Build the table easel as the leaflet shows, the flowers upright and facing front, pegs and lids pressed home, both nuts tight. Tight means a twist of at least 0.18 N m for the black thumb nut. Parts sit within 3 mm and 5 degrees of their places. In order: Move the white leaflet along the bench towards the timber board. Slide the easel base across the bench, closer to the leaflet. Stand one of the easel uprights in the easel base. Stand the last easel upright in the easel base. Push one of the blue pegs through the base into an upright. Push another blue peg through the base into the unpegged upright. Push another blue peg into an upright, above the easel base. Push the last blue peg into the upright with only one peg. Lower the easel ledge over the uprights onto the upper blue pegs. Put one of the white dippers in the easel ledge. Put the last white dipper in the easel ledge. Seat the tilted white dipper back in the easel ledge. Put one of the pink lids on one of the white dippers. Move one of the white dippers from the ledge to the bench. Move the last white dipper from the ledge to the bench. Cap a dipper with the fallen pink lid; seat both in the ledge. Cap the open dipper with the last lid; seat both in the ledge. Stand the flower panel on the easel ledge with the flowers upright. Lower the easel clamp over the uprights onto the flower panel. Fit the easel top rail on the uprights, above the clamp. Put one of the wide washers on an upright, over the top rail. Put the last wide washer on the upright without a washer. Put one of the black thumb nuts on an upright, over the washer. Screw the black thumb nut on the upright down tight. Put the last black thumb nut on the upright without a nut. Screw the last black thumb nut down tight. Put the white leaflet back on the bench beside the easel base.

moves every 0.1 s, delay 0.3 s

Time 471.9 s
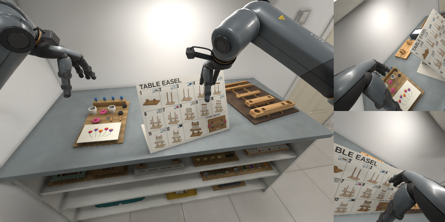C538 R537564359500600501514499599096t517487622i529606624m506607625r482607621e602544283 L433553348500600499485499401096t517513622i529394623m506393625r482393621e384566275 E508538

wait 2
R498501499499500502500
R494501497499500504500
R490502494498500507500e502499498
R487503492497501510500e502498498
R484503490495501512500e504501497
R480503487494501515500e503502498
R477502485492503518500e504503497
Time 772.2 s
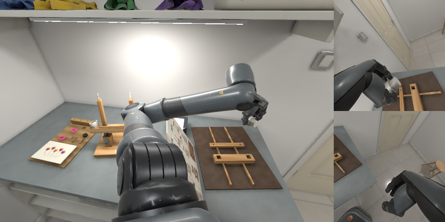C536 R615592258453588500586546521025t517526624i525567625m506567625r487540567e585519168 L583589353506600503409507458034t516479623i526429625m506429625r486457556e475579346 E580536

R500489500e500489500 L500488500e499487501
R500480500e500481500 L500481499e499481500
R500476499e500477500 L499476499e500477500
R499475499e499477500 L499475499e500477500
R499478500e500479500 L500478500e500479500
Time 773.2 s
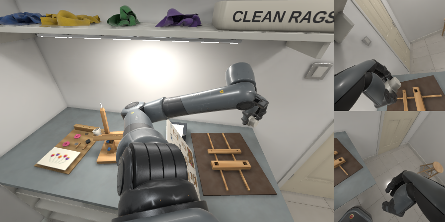C536 R615592258453589500586545521025t517526624i525567625m506567625r487540567e585520168 L583589352506600503409507458034t516479623i526429625m506429625r486457556e475579346 E580536

hold
L500499500
B496500506
B488500517
B479499531
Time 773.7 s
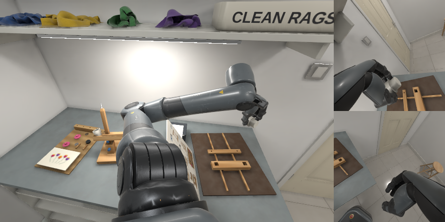C536 R615592258453588500586546521025t517526624i525567625m506567625r487540567e585519168 L583589352506600503409507458034t517480623i526429625m506429625r486457556e475579346 E580536

R495497501 L494498501 B470499544
R494497502 B463498554
B457498561
L498499500 B452497568
L499499499 B449497571
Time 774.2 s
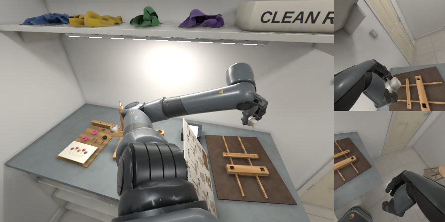C536 R615592259453588500586546521025t517526624i525567625m506567625r487540567e585519167 L583589353506600503409506458034t517479623i526429625m506429625r486457556e479578346 E580536

R499499499 B448496574
B448496574
B448496572
B452497565
B457497559
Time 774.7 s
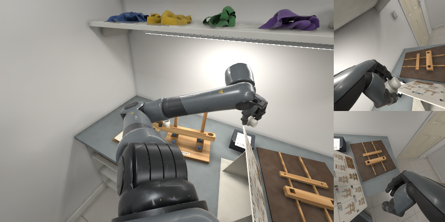C536 R615592259453588500586546521025t517526624i525567625m506567625r487540567e586519166 L583589353506600503409507458034t517480623i526429625m506429625r486457556e481579346 E580536

B463498552
B470498541
R503501499 L503501499 B478499528
B487499516
R503501497 L505500498 B497499507
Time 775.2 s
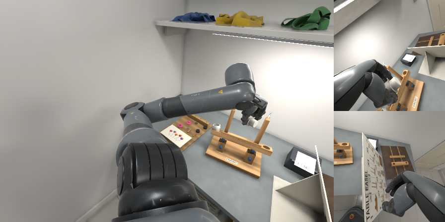C536 R616591259454589500587545521025t517526624i525567625m506567625r487540567e587519168 L583589353506600503409507458034t517480623i526429625m506429625r486457556e479579346 E580536

L505500498 B507499510
R504502499 B516500523
R503502502 L502502502 B525500541
B534501556
R500500504 B541502566
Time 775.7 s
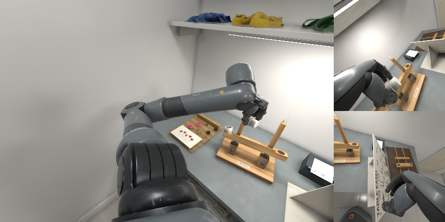C536 R616591258454589500587545521025t517526624i525567625m506567625r487540567e585519168 L584589353506600503409507458034t517480623i526429625m506429625r486457556e476579347 E580536

R501501503 L501501502 B546503572
B550504575
L500500500 B551504577
B551504576
B548504571
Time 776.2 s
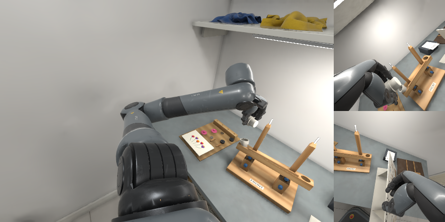C536 R615592259453589500586545521025t517526624i525567625m506567625r487540567e581519166 L583589353506600503409507458034t517480623i526429625m506429625r486457556e476579346 E580536

B543503563
B537503553
B530502542
R498498498 L498498498 B521502529
L499499498 B511501513
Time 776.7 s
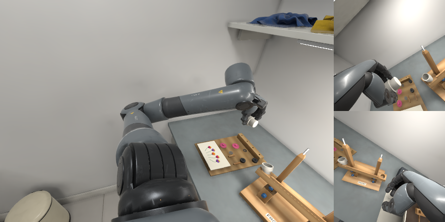C536 R615592259453588500586546521025t517526624i525567625m506567625r487540567e582519166 L583589353506600503409506458034t517480623i526429625m506429625r486457556e474579345 E580536

R498498497 L499498497
hold
hold
L500500500
hold
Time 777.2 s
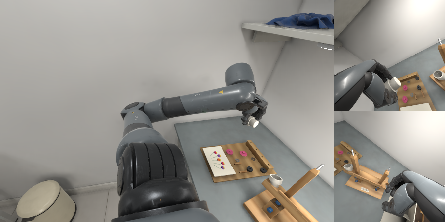C536 R615592258453588500586546521025t517526624i525567625m506567625r487540567e585519168 L583589352506600503409507458034t517480623i526429625m506429625r486457556e474579346 E580536

hold
hold
hold
B500500500 E498501
E483504
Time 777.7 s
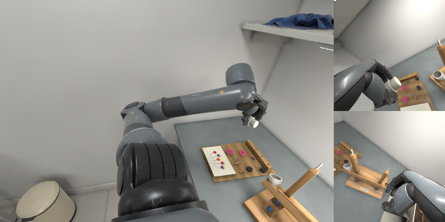C536 R615592258453588500586546521025t517526624i525567625m506567625r487540567e585519168 L583589352506600503409507458034t517480623i526429625m506429625r486457556e475579346 E580536

Lt500489499m500506498 E456509
E423516
E392522
E370527
E359529
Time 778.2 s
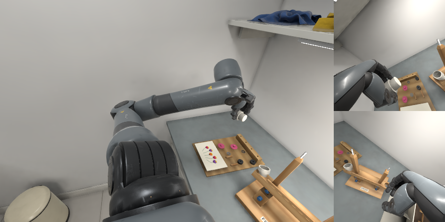C537 R611591270454588495584546530025t517526624i525567625m506567625r487540567e591518178 L569589361506600503414507449034t517480624i526429625m506430625r486457556e462578343 E574537

E360529
E375526
E401520
E436513
hold
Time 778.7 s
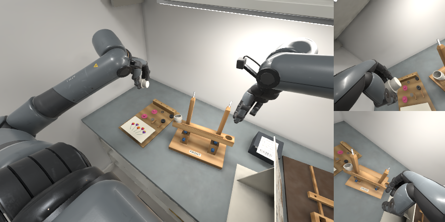C545 R555587332468588466544546577025t517526624i525567625m506567625r487540567e600515248 L465585374502600506468507406034t516480624i526430625m506430625r486457556e395574291 E534546

hold
hold
hold
hold
hold
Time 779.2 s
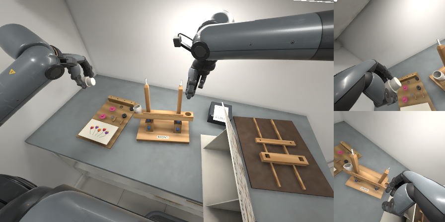C549 R523586344479588458520546587025t517526624i525567625m506567625r487540567e589513276 L424583358500600507496507400034t516480624i526430625m506430625r486457556e381573259 E517549

L500506501
L500515503
L501528505t502488498i500506499
L502539507500501500500
L503550507
L504557505501500500500
L507559499502499500500
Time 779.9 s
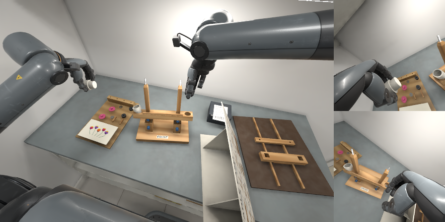C549 R522586344479589458520546587025t517526624i525567625m506567625r487540567e589513276 L424590359500600507496507400034t516480624i526430625m506430625r486457556e381575257 E517549

L511557493503499500500
L516554484504498501500
L519551477505497503500
L524547472504497504500e516526475
L528543468503498506500e518524477
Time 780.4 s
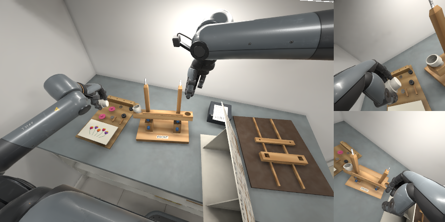C549 R522586344479588458520546587025t517526624i525567625m506567625r487540567e589513276 L428620360500600509496509400034t517480624i526429625m506430625r486457556e385584252 E517549

L532538467501499507500e519523481
L535532465499499508500e519520487
L538525464497501509500
L541519463495502510500
L543513461493502510500
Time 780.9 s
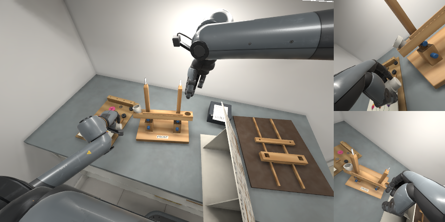C549 R522586344479588458520546587025t517526624i525567625m506567625r487540567e589513276 L441645345491599514500514401034t517480624i526429625m506430625r486457556e394598239 E517549

L543508461492503509500
L539504465493503507500e520517506
L534503470494503506500e519515507
L524502478495502505500e516511505
L514501487496501503500
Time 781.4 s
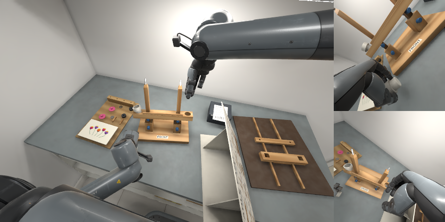C549 R522586344479588458520546587025t517526624i525567625m506567625r487540567e589513276 L463654323474596506495505400034t517480624i526429625m506430625r486457556e405609238 E517549

L506500494
hold
hold
hold
L500500500
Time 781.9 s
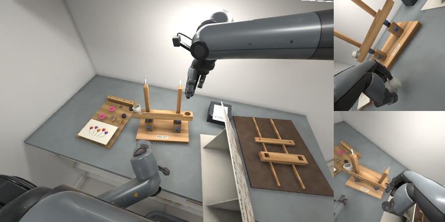C549 R522586344479588458520546587025t517526624i525567625m506567625r487540567e589513276 L474655313467594500492497400034t517480624i526429625m506430625r486457556e412614240 E517549

L500502501
L499505503500499501500
L499509505501499501500
L499513507501498501500
L498514507501498501500
